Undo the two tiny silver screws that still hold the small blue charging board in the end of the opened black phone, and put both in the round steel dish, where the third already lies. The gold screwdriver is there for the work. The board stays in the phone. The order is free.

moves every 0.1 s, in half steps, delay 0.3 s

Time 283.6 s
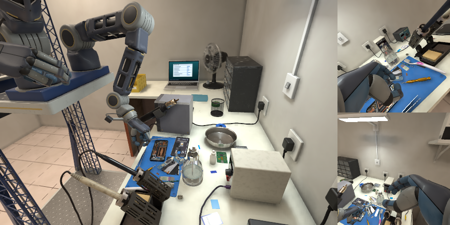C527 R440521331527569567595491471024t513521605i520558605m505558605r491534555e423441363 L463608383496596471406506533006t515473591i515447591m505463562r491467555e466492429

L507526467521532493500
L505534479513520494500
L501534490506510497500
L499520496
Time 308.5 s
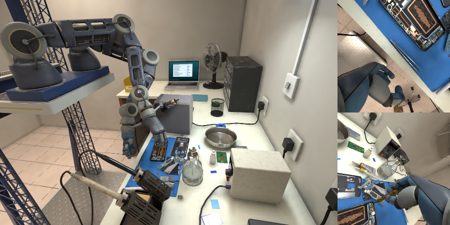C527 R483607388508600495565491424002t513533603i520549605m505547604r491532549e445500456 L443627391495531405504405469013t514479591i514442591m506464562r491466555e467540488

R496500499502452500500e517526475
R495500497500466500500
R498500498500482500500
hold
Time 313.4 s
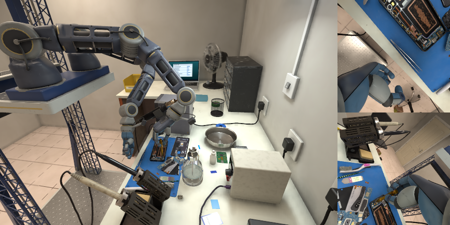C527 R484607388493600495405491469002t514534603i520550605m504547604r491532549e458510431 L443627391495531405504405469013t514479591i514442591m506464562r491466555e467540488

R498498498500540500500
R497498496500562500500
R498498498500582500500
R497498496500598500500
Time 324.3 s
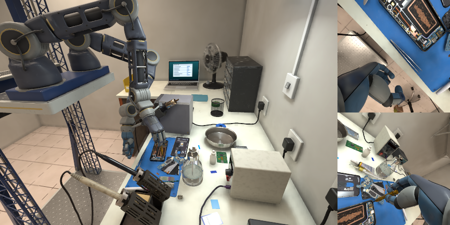C527 R481607388507599492550489414002t514534603i520549605m504547604r491532549e457484425 L443627391495531405504405469013t514479591i514442591m506464562r491466555e467540488

hold
R498500500
hold
R498502500
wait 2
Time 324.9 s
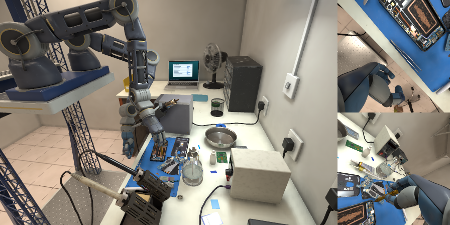C527 R482607388507599492550489414002t514534603i520549605m504547604r491532549e457484425 L443627391495531405504405469013t514479591i514442591m506464562r491466555e467540488

R498500500
hold
hold
hold
hold
R498498500
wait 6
R500500498498494500500
R498500498498488500500
R498500498500482498500
R498500498502474498500
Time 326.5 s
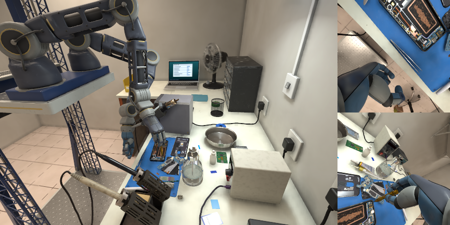C527 R482607388507599492551489415002t514534603i520549605m504547604r491532549e457484425 L443627391495531405504405469013t514479591i514442591m506464562r491466555e467540488

R498500498500466500500
R498500498500460500500
R495500497500452500500
R497500496500446500500
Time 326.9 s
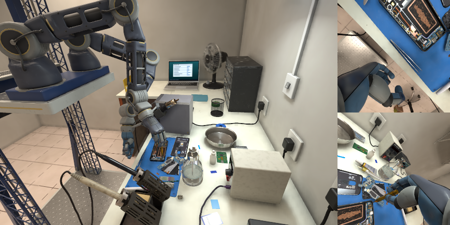C527 R482608388509599492562488422002t514534603i520549605m504547604r491532549e458484423 L443627391495531405504405469013t514479591i514442591m506464562r491466555e467540488

R498500498500442500500
R498500498502438500500
R497500496502440500500
R497500496500448500500
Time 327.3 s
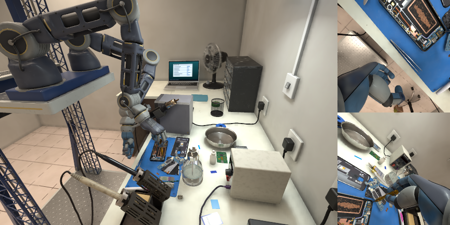C527 R482608387511599496587488453002t514534603i520549605m504547604r491532549e460485412 L443627391495531405504405469013t514479591i514442591m506464562r491466555e467540488

R498500498500460500500
R500500498500472500500
R500500498500486500500
hold
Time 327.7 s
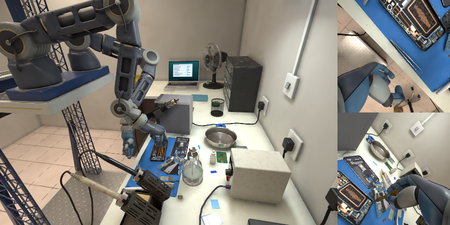C527 R482608387511599501599489491002t514534603i520549605m504547604r491532549e461486403 L443627391495531405504405469013t514479591i514442591m506464562r491466555e467540488

hold
hold
R498500500500486498500
R500500498500470498500
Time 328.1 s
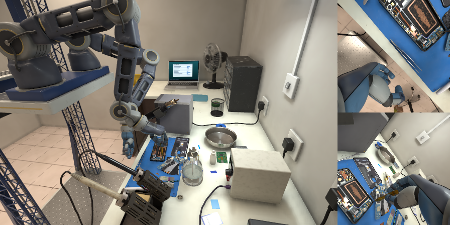C527 R482608387511599502599489500002t514534603i520549605m504547604r491532549e461486402 L443627391495531405504405469013t514479591i514442591m506464562r491466555e467540488

R502500498500454500500
R502500498500440500500e500510472
R502500498500430500500
R502500498500422500500e501514478
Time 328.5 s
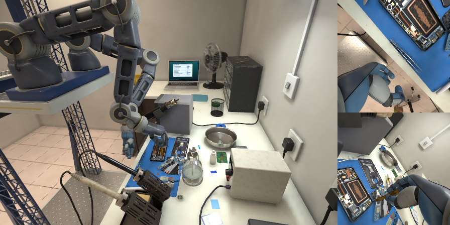C527 R482608387511599504597488521001t515534603i520549605m504546604r491532549e461487398 L443627391495531405504405469013t514479591i514442591m506464562r491466555e467540488

R504500497500418500500
R502500498500418500500e504524497
R502498500500418500500
R502498502500418502500
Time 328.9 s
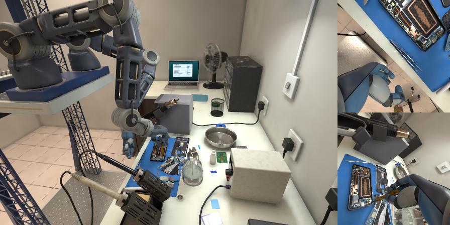C527 R483608387508599509576488564001t515534603i520550605m504545603r491532549e461489394 L443627391495531405504405469013t514479591i514442591m506464562r491466555e467540488

R502498502500420502500
R501500504500420500500
R501500504500418500500e504542526
R501498504500418500500
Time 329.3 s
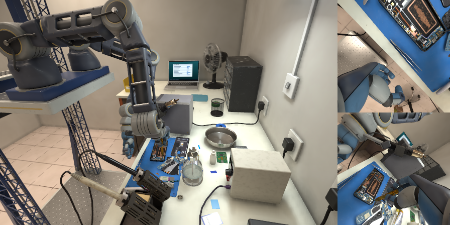C527 R483608387500599512518489598000t514534603i520550605m504545603r491532549e462497395 L443627391495531405504405469013t514479591i514442591m506464562r491466555e467540488

R501500504500420500500
R501500504500420500500
R501500506500418500500
R501498506500418500500
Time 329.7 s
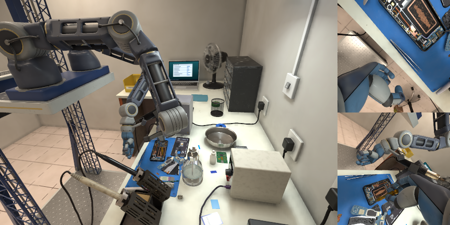C527 R484608387494599510458488590000t514534603i520550605m504545603r491532549e463505400 L443627391495531405504405469013t514479591i514442591m506464562r491466555e467540488

R499498504500420500500
R497500505500420498500
R497500507500420498500
R497498505500422500500
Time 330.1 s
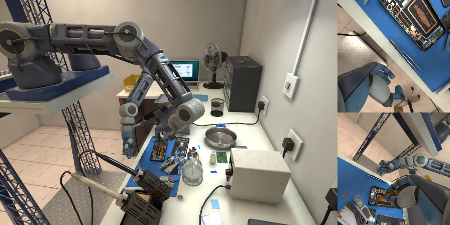C527 R484608388489599504414488549000t514534603i520550605m504545603r491532549e462512409 L443627391495531405504405469013t514479591i514442591m506464562r491466555e467540488

R495500505498430500500
R495500505498440500500e480508574
R496498503500454500500
R496498501500468500500e488508540
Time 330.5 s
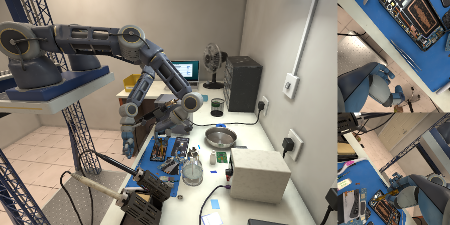C527 R484608389489599498401489494000t514534603i520550605m504545603r491532549e460512423 L443627391495531405504405469013t514479591i514442591m506464562r491466555e467540488

R498498500500484500500
hold
hold
R498496498500500498500
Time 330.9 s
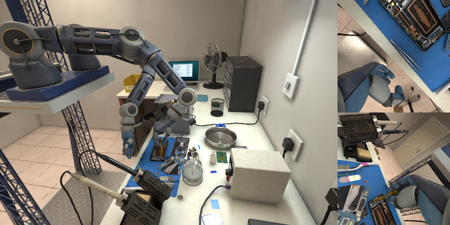C527 R483608389489599495406488469000t514534603i520550605m504545603r491532549e457513433 L443627391495531405504405469013t514479591i514442591m506464562r491466555e467540488

R498494498
R498492500
R498490500500504500500
R500492500500518500500
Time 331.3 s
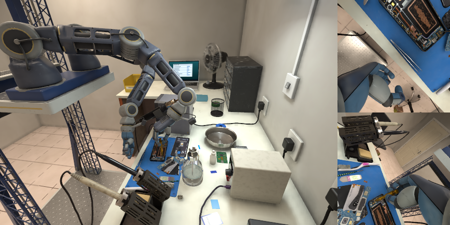C527 R483607389490599495406489469000t514534603i520550605m504545603r491532549e457513433 L443627391495531405504405469013t514479591i514442591m506464562r491466555e467540488

R500496498500538500500
R499498494500562500500
R499496494502580500500
R499496494502596500500
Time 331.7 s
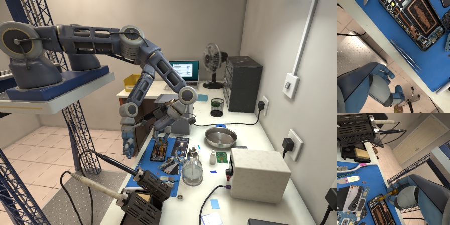C527 R483606389489599496402489483000t514534603i520550605m504545603r491532549e458513429 L443627391495531405504405469013t514479591i514442591m506464562r491466555e467540488

R499496494502606500500
R497496492502610500500
R495496493502610500500
R493494495502610500500
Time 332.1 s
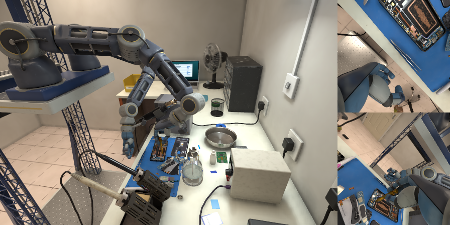C527 R484606388489599503409489540000t514534603i520550605m504545603r491532549e461512417 L443627391495531405504405469013t514479591i514442591m506464562r491466555e467540488

R493494497502610500500
R493496497502610498500
R493496497500608498500e497452476
R492496499500608500500
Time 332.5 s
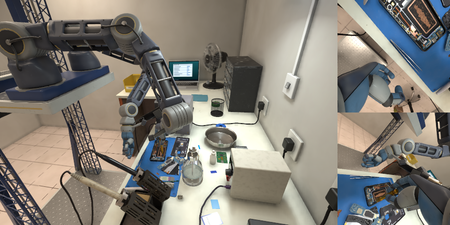C527 R483605387495599511468488594000t514534603i520550605m504545603r491532549e463505403 L443627391495531405504405469013t514479591i514442591m506464562r491466555e467540488

R492496503500610498500e495456491
R494496503500610498500e494460503
R494496503500608498500
R494496503500606500500e497476533
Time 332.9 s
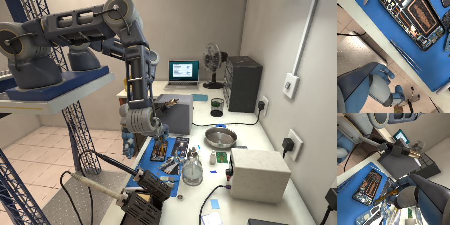C527 R482605387507599510557488581000t514534603i520550605m504545603r491532549e462491397 L443627391495531405504405469013t514479591i514442591m506464562r491466555e467540488

R496494503498602500500
R499496504498592498500
R499496504498582498500
R499496504498566498500e494492555
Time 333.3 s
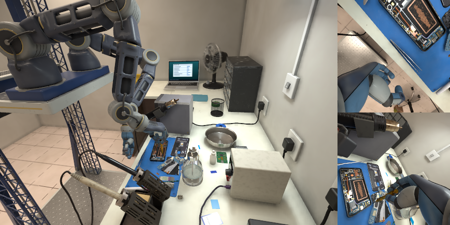C527 R482604387512599502598488516000t514534603i520550605m504545603r491532549e461485403 L443627391495531405504405469013t514479591i514442591m506464562r491466555e467540488

R501498504500548500500
R500500502500526500500
hold
R500500498498502498500
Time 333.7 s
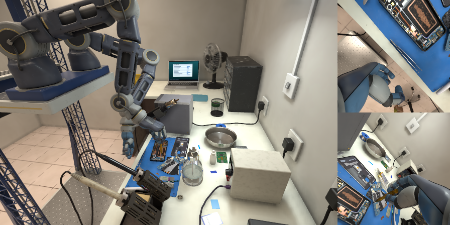C527 R481604388511599496594488467000t514534603i520550605m504544603r491532549e459483413 L443627391495531405504405469013t514479591i514442591m506464562r491466555e467540488

hold
R500498500
hold
hold
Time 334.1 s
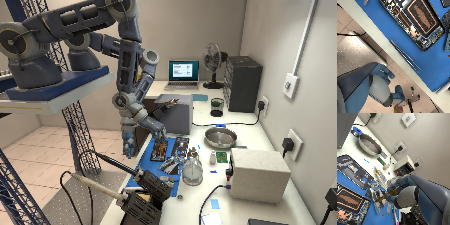C527 R481605388511599495592487463000t514535603i521550605m504544603r491532549e459483415 L443627391495531405504405469013t514479591i514442591m506464562r491466555e467540488

hold
hold
hold
hold
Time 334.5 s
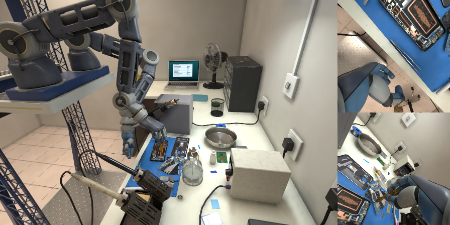C527 R481605388512599495592487463000t514535603i521550605m504543603r491532549e459483415 L443627391495531405504405469013t514479591i514442591m506464562r491466555e467540488

hold
R500488498502500500500
R502478498502498500500
R504466497504498499500
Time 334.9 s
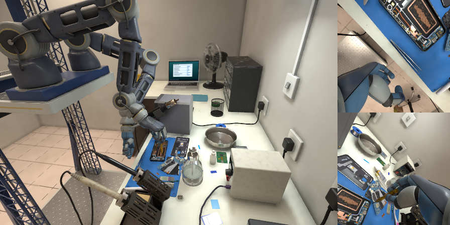C527 R481605388512599495592487463000t514535603i521550605m504543603r491532549e459483415 L443627391495531405504405469013t514479591i514442591m506464562r491466555e467540488

R506454497504498499500
R514442498506496497500
R520436501506494497500 L498496500
R529434506504492499500 L498476500502502498500
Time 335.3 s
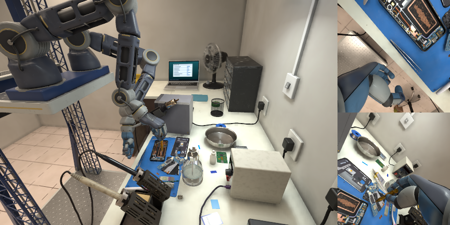C527 R483598387512599497593488464000t514535603i521550605m504543603r491532549e458476412 L443627391495531405504405469013t514479591i514442591m506464562r491466555e467540488

R536434509504490499500e470438490 L500452500501504494500
R537436507518488495500e471442454 L502424500500508488500
R533440501535488491500 L506402501501510482500e525422504
R519448489549490489500 L515384506504516475500e526396498
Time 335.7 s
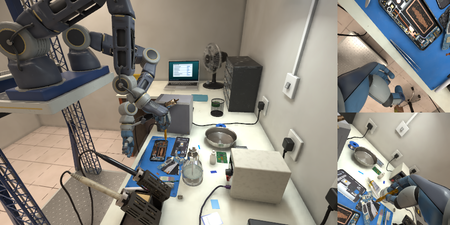C527 R488586388513599501594488468000t514535603i521550605m504543603r491532549e454465409 L443623391495532405502405468013t514479591i514442591m506464562r491466555e467538488

R505460481557492488500 L524376511504520469500e523372495
R497470478557494486500e483502408 L537378519505526463500e514350498
R493478479555496486500e470526375 L550386527506530457500
R492486485549496489500e465532368 L561400534505532453500
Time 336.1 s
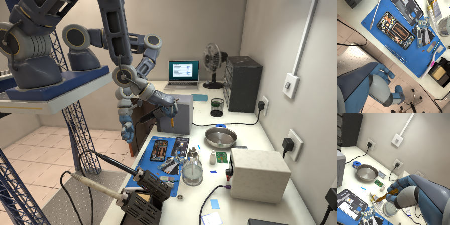C527 R494573388519592534596490473000t514535603i521550605m504543602r491532549e445454384 L446598392490535407481408467013t514479591i514442591m506464562r491466555e474514488

R493484479541498490500e470532401 L566416535505534453500
R493490491531496493500e484528444 L568428539505534453500
R495492491523498495500 L568434535505532451500
L569440530505532451500
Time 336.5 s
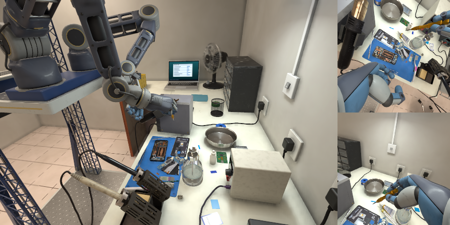C527 R493569385524573564596492472000t514535603i521550605m504543602r491532549e440460362 L459577399482545412444422472013t514479591i514442591m506464562r491466555e471482490

R498498498 L570444526505534453500
L570450520505534453500
L566458513505532451500
L565468505505532451500
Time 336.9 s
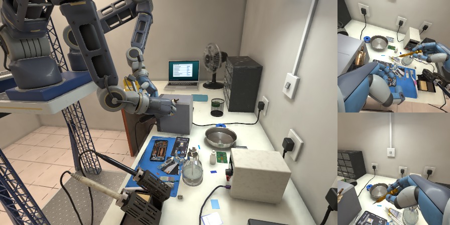C527 R493568384525565571596493473000t514535603i521550605m504543602r491532549e438462357 L474564406479556420415449487013t514479591i514442591m506464562r491466555e463466495

L566478495505532453500
L561502475506528459500
L551524458503522465500
L532536455501514478500
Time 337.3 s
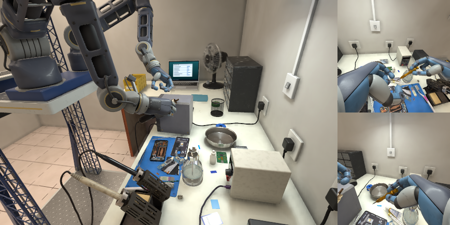C527 R493568384525565571596493473000t514535603i521550605m504543602r491532549e438463357 L487558408481565427402479506013t514479591i514442591m506464562r491466555e461463499

R496498501 L515534463
L503518479
R498498498 L499504494
L498500500
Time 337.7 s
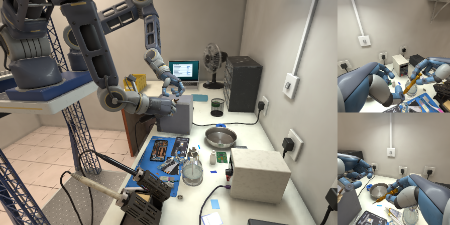C527 R493568384525565571596493473000t514535603i521550605m504543602r491532549e438463357 L497564400485571431402500520013t514479591i514442591m506464562r491466555e466473495

R498498500
L498500498
L494510489500498502500
L491520479500496502500
